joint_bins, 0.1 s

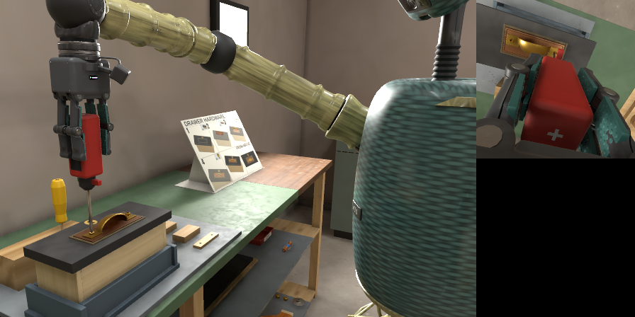R joints 117 12 85 83 115 93 -84, 726 148 1125, 2 1 -100, 43 90 2, 42. Torso joints 524. Base. Camera 449 764 1257, 2 -97 -24, -100 -2 1

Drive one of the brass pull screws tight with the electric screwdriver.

128 128 128 128 128 128 128 68 128 128 128 128
